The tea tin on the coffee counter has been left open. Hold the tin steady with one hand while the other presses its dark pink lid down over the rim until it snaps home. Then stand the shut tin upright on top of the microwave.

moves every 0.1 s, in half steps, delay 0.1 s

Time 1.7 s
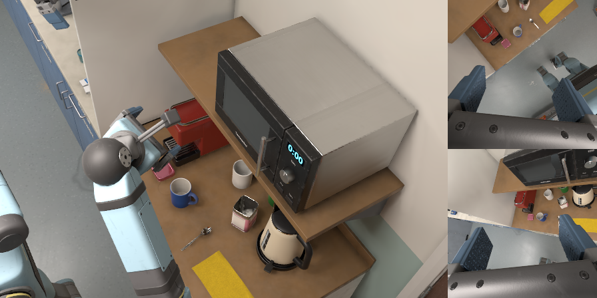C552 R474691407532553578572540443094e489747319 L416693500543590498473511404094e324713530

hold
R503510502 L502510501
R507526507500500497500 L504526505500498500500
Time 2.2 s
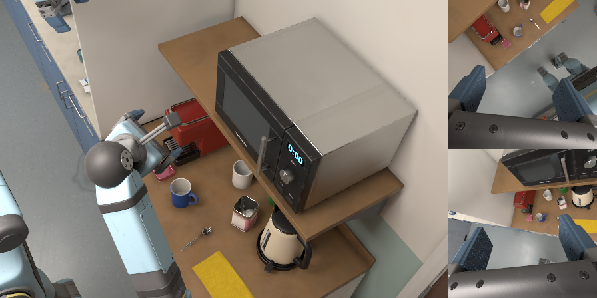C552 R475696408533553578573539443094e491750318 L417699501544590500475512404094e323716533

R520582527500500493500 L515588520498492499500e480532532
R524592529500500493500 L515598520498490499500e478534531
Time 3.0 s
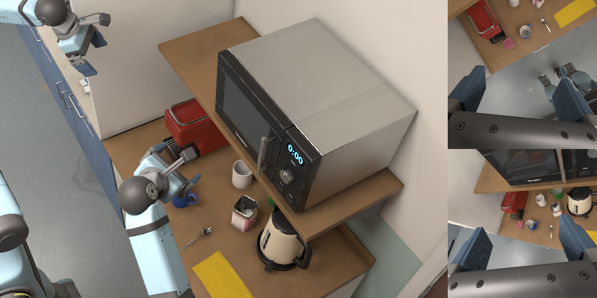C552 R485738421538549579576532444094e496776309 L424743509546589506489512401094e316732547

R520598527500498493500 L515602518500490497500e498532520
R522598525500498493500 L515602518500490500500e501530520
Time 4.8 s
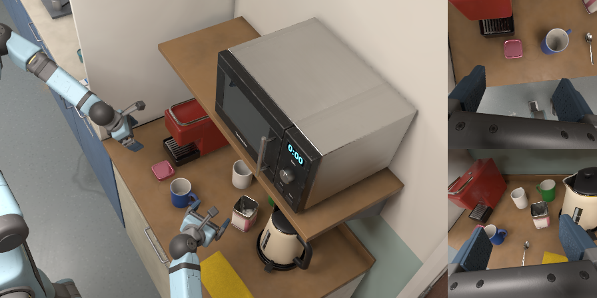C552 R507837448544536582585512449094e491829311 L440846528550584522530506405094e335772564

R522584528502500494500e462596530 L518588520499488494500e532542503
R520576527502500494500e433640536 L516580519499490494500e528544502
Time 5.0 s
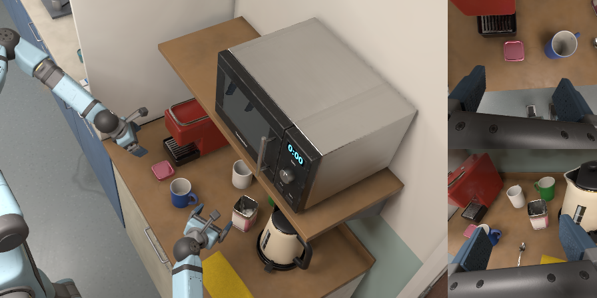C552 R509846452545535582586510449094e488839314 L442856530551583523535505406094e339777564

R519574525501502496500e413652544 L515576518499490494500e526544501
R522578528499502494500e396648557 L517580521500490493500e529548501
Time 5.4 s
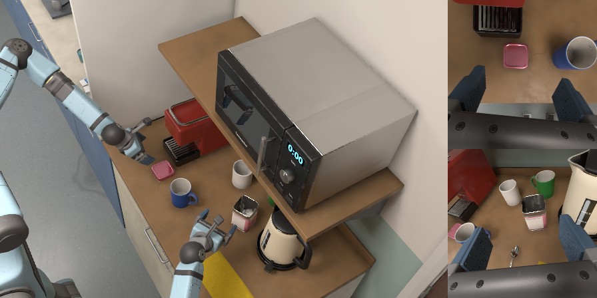C552 R514864458547533582586506449094e466870326 L446875535552581527542503410094e345788564

R529594535502504494500e396586578 L520586524500488493500e529558494
R527588534500504493500e415560575 L518572520500490493500e522552493
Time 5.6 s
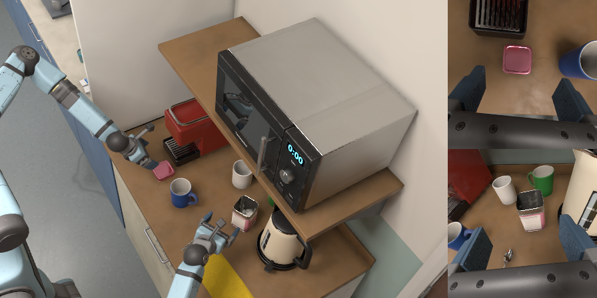C552 R517875462549531582585504448094e455880334 L448885538553579530547502412094e349795563

R526580533500506493500e437538568 L513558516500492493500e517544493
R522566528502506494500e455524557 L509542511501494496500
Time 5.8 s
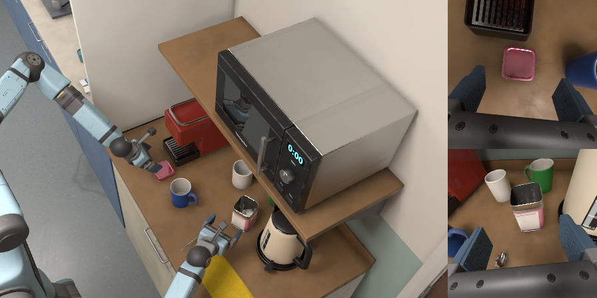C552 R520884466551530581584502446094e448884342 L450892540554578532550501413094e351800562

R520552524e469514547 L507530507500496497500
R515540518501502498500 L504516505
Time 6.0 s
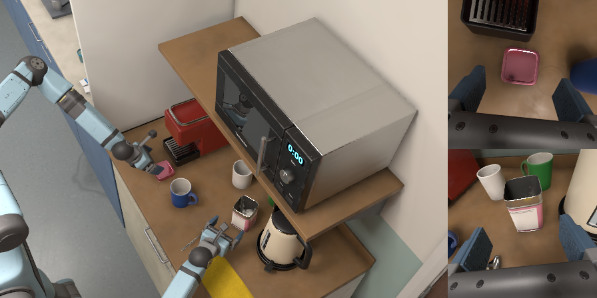C552 R522891469552529580584501445094e445885347 L451895541554577532551500414094e352802562

R510528514500502497500 L502506501
R507514507500502497500
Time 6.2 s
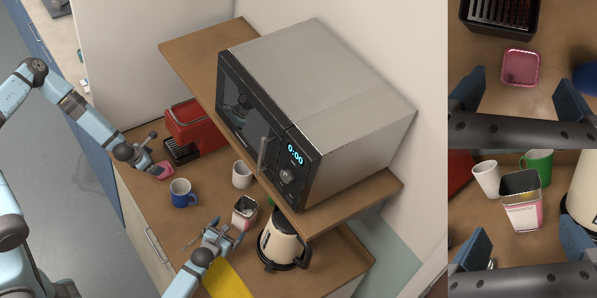C552 R523894470553528580583500445094e444886349 L451896541555577532551500414094e352803562

hold
hold
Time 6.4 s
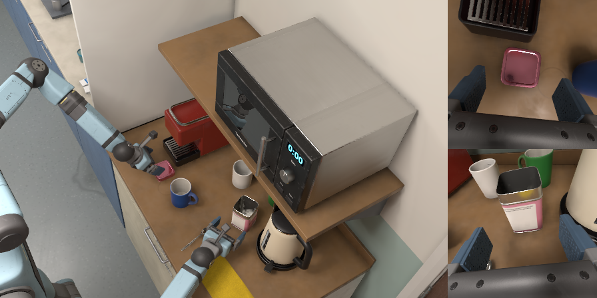C552 R524895470553528580583500444094e444886350 L451896541555577532551500414094e352803562

R508504510504500498500e492502519 L507512505
R516510523507500497500e492498536 L516528509500498500500
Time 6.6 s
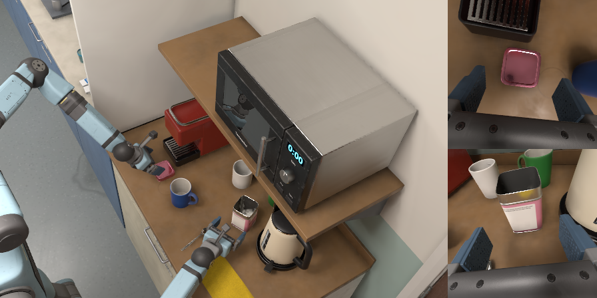C552 R525895471554526580583500444094e443886352 L452897541555577532551500414094e353803561

R524514536508500496500e501492547 L522540513
R532518542510500492500e510484551 L524544514
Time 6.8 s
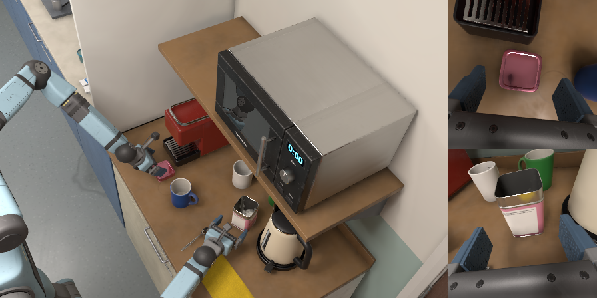C552 R527896475554523581583500445094e443885357 L454901543554577533552500415094e355806560

R529518542510500492500 L524540512
R526516540510500492500 L519536511
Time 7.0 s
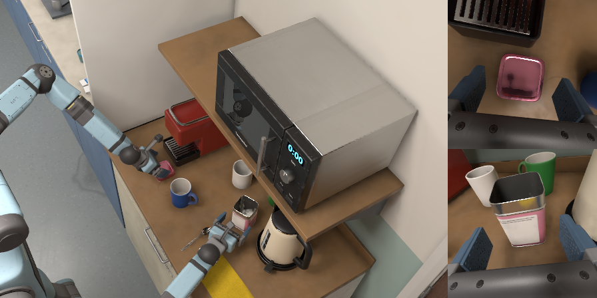C552 R530899480554518582583500445094e446882362 L457906544554577533552500415094e358809559

R523514533509502494500 L516530509
R521514529506502495500 L511526508
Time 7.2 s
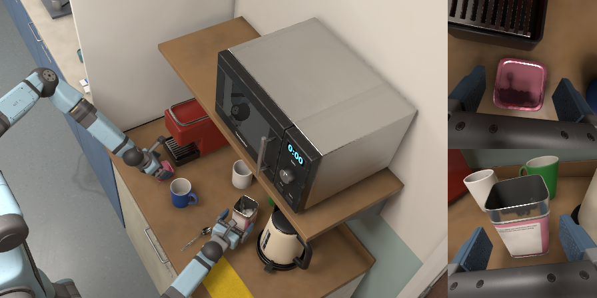C552 R533900484555514582583500444094e450879365 L458910545554577533552500415094e360812558

R516510526505500496500 L508518506
R513508519504500498500e534472514 L505512503
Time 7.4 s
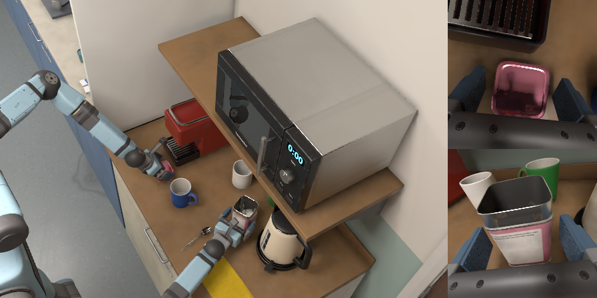C552 R535901487556511582583500444094e453876368 L460912546554577533552500415094e361813557

R511506512504500498500e529478511 L502506501
R509504509
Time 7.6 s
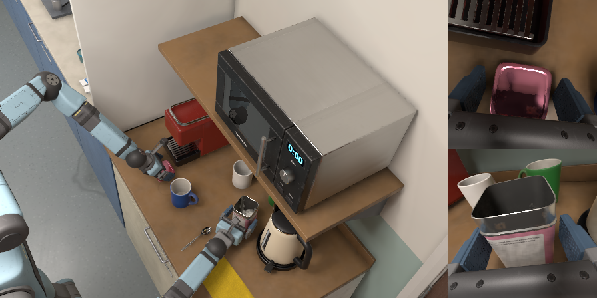C552 R536902488556509582583500444094e457873369 L460913546554577533552500415094e361814557

R504502505 L500500500
hold
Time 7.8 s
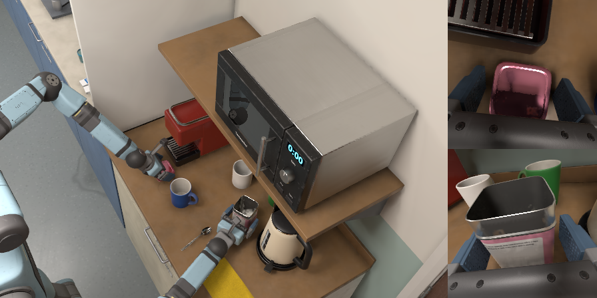C552 R537902489556509582583500444094e458872370 L460913546554577533552500415094e362814557

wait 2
R500500500500500500460 L500500500500500500460
R500500500500500500460 L500500500500500500460
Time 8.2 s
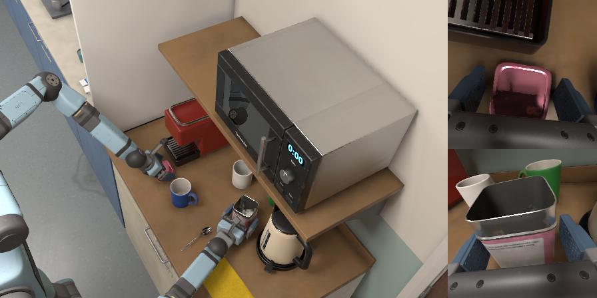C552 R537902489556509582583500444094e458872370 L460913546554577533552500415094e362814557

R500500500500500500460 L500500500500500500460
R500500500500500500460 L500500500500500500460
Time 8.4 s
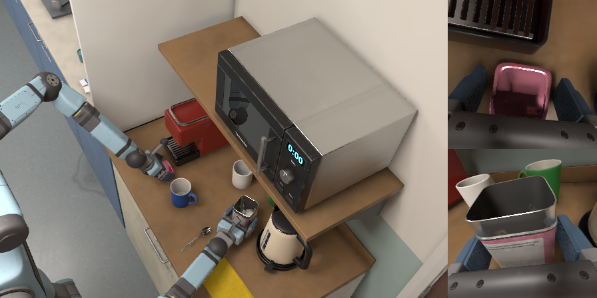C552 R537902489556509582583500444073e458872370 L460913546554577533552500415081e362814557

R500500500500500500490 L500500500500500500490
R500500500500500500490 L500500500500500500490
R500500500500500500490 L500500500500500500490
hold
R497492500 L498490499e502492501
